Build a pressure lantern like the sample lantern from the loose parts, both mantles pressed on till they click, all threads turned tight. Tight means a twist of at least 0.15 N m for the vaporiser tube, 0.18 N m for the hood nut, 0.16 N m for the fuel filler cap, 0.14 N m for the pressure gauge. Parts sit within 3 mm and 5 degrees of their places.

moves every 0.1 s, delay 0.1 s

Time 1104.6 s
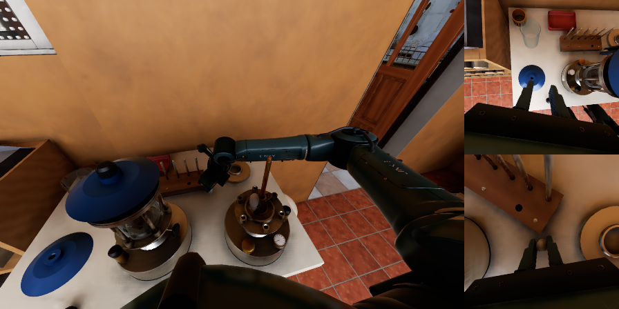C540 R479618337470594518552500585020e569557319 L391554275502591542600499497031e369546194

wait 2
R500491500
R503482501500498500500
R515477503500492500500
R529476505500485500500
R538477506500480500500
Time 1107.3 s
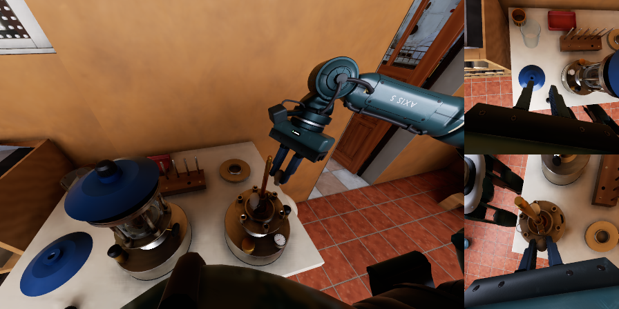C540 R526572307472594479440500580020e611539297 L391553275502591542600499497031e369546195

R487507489500500499500e493496507
R492510492e496499504
R496511496e500502501
R499511499
R500506500
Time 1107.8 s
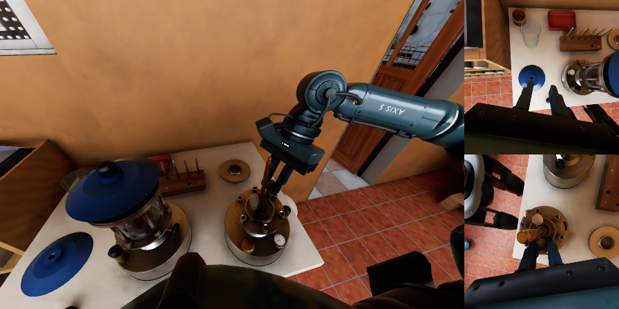C540 R521577303473594479440500580020e609539299 L391554275502591542600499497031e369546194

R500502500
hold
hold
R500504500
R500508500
R500510500
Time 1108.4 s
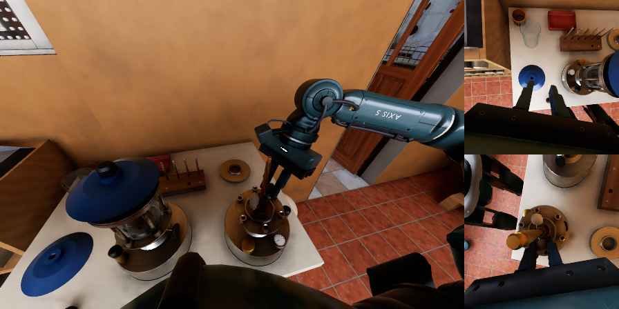C540 R522579303472594480440500580020e609540299 L391554275502591542600499497031e369547195

R500512500
R500512500
hold
R500506499
R500501499
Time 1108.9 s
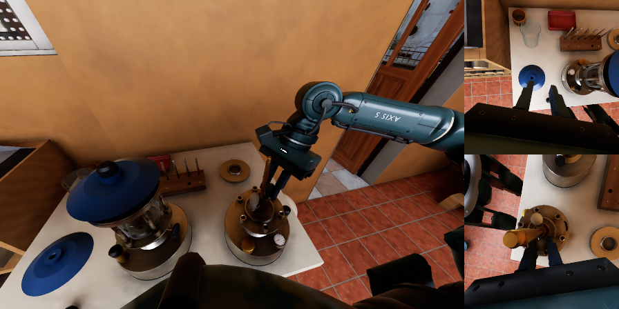C540 R522579303472594480440500580020e610540299 L391554275502591542600499497031e369547195

R500496499
R500492499
R500493500
R500497500
hold
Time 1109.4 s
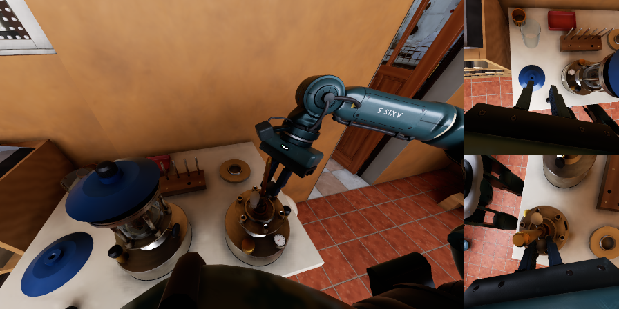C540 R522577303473594479440500580020e609539299 L391554275502591542600499497031e369546194

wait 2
R500502500
R500505500
R500507500
R500506500
hold
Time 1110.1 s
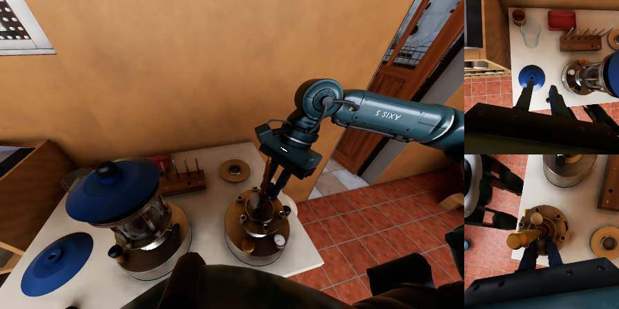C540 R522579303473594479440500580020e609540299 L391554275502591542600499497031e369546194

R500502500
hold
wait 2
R500502500500501500512
hold
R500501500500500500500
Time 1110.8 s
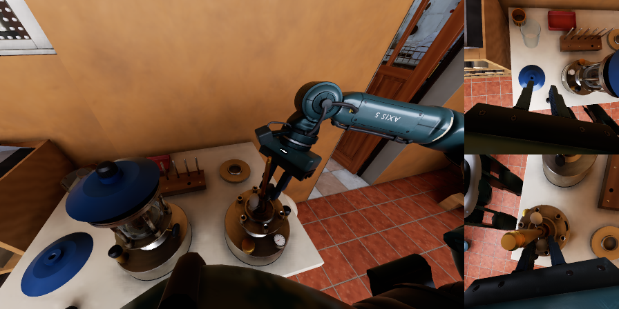C540 R522579303472594479441500581032e609541299 L391554275502591542600499497031e369546194

hold
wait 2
R507495505
R514491511
R517489518
R514491525500501499500
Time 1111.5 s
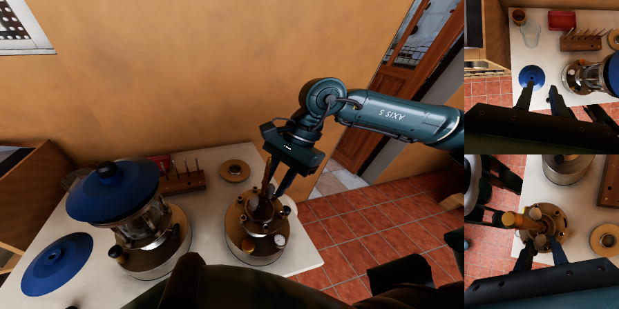C540 R525577306472594479441500581032e612540297 L391554275502591542600499497031e369546194

R500498535501504499500
R485506542501506499500
R476511545501507498500e473499525
R473512545501507498500
R469511542501508498500
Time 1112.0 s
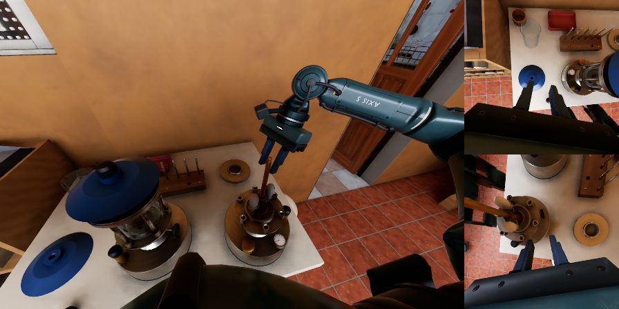C540 R521578327473595483448501585032e601540306 L391554275502591542600499497031e369546194

R465511539501508499500
R461511536502508499500
R458511532502507498500
R455511527501507498500
R452510523501508499500
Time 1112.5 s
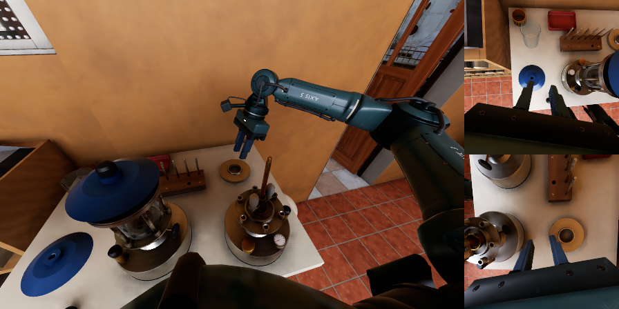C540 R501584346474596487460501592032e578541318 L391554275502591542600500497031e369546194

R450510518502508499500
R449510512502507498500
R450509507501507498500
R453508504501507499500
R462507502501506499500
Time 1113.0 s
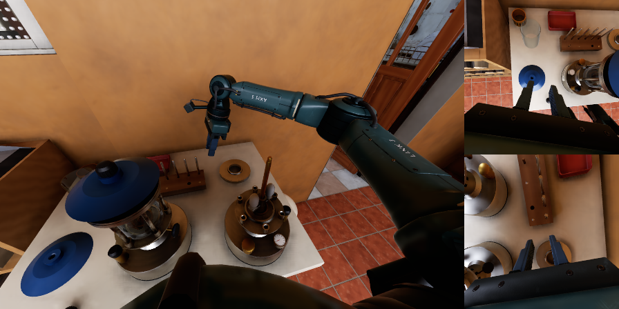C540 R476589354476597492472501596032e552541322 L391554275502591542600499497031e369546194

R474505501
R486502501501502500500
hold
hold
hold
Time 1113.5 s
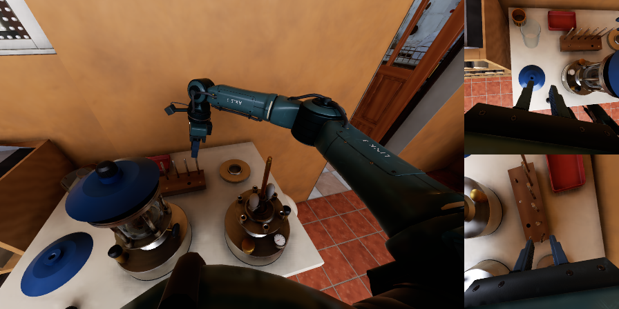C540 R466590354477597495477500597032e545541321 L391554275502591542600499497031e369546194

hold
R500508500499500500496
R500516500
R500519500500499500500
R500516500
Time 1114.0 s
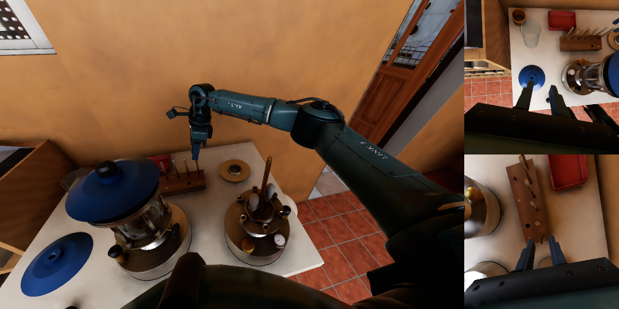C540 R466595354477597494477501597028e545544321 L391554275502591542600499497031e369546194

R500510500
hold
R500500500
hold
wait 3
R501499499
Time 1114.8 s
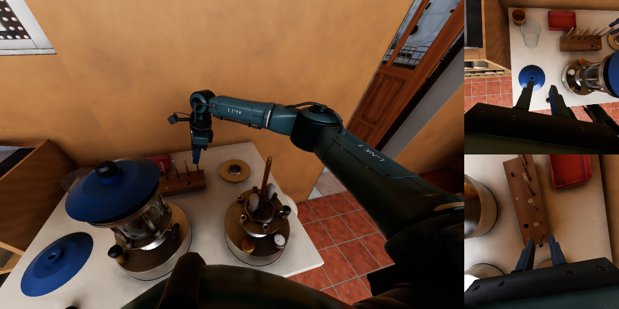C540 R466598354477597494476500597028e545545321 L391554275502591542600499497031e369546194

hold
hold
hold
R500500500500500500472
hold
hold
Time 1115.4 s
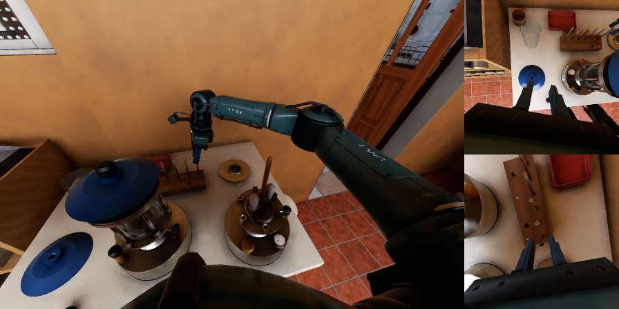C540 R466598354477597494476500597019e545545321 L391554275502591542600499497031e369546194

hold
hold
hold
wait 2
R500490500
R500480499
